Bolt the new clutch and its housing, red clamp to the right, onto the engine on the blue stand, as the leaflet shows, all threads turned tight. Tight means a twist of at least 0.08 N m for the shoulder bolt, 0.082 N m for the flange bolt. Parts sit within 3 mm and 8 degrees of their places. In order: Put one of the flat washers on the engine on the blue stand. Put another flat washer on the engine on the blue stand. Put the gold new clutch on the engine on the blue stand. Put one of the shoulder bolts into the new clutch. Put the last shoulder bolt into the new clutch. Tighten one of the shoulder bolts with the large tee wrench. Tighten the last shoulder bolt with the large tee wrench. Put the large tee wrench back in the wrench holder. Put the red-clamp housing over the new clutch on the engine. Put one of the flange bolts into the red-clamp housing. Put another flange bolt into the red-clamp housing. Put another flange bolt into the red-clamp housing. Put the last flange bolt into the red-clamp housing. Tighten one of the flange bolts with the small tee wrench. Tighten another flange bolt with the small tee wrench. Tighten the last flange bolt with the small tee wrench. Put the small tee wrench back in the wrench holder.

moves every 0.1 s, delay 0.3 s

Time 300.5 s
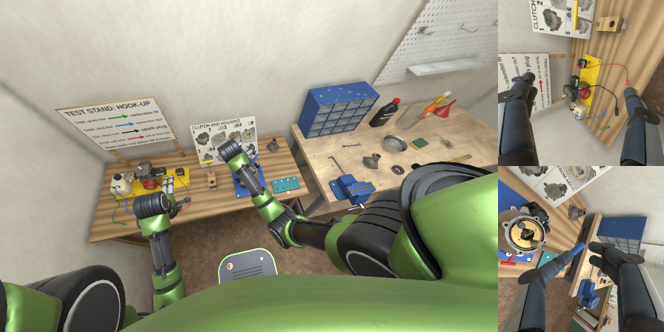C558 R500673374540560570530420551022t500480645i512519647m488519646e533652279 L416671323479564574518576438126t500575645i512426647m488426647e447654216 E488558

R514499496501433499500
R513499498501440499500
R511499499501451500500
R507499499501467500500
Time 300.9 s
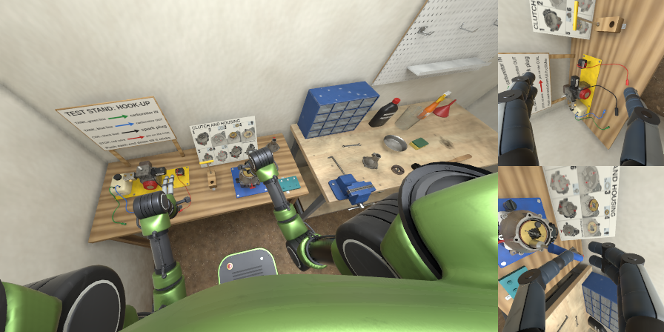C558 R502673372477559577484419557022t500480645i512519647m488519646e546656265 L416671323479564574518577438126t500575645i512426647m488426647e447654216 E488558

hold
hold
R500499498
hold
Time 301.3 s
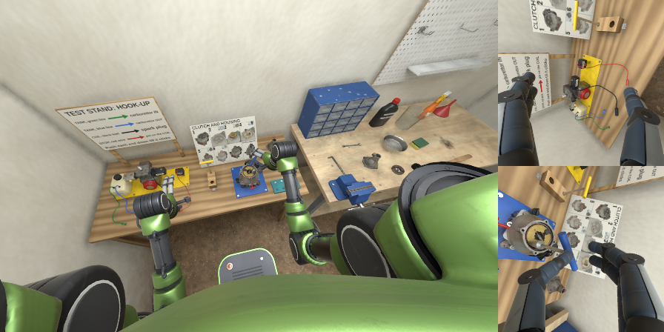C558 R505673371435558549454419535022t500480645i512519647m488519646e547655270 L416671323479564573518576438126t500575645i512426647m488426647e447654216 E488558

hold
R500507500500497500500
R500514501499494500500
R499520502499492500500
